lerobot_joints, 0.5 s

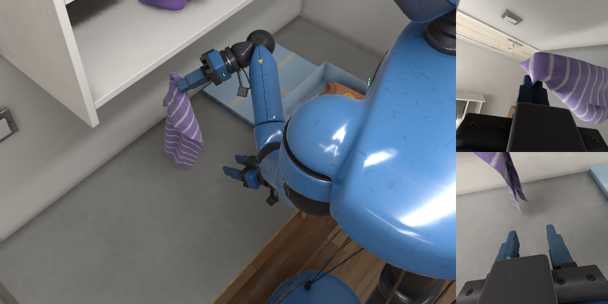R joints -47 -16 98 -60 -48 75, 447 -33 156, 88 0 -47, 0 -100 0, 45. L joints -44 35 79 -73 -109 1, 583 17 434, 49 78 -38, 10 -48 -87, 4. Torso joints 836. Base. Camera -82 649 1333, 39 -48 -79, -77 -64 1
{"right_j1.pos": -47.0, "right_j2.pos": -15.5, "right_j3.pos": 97.7, "right_j4.pos": -59.6, "right_j5.pos": -48.4, "right_j6.pos": 74.8, "right_grip.pos": 48, "left_j1.pos": -43.5, "left_j2.pos": 34.7, "left_j3.pos": 79.4, "left_j4.pos": -73.4, "left_j5.pos": -108.7, "left_j6.pos": 1.0, "left_grip.pos": 4, "t1.pos": 835.9, "forward.pos": 0.0, "left.pos": 0.0, "turn_left.pos": 0.0}

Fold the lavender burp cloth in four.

{"right_j1.pos": -47.0, "right_j2.pos": -15.5, "right_j3.pos": 97.7, "right_j4.pos": -59.6, "right_j5.pos": -48.4, "right_j6.pos": 74.8, "right_grip.pos": 48, "left_j1.pos": -43.5, "left_j2.pos": 34.7, "left_j3.pos": 79.4, "left_j4.pos": -73.4, "left_j5.pos": -108.7, "left_j6.pos": 1.0, "left_grip.pos": 6, "t1.pos": 835.9, "forward.pos": 0.0, "left.pos": -0.1, "turn_left.pos": 0.0}
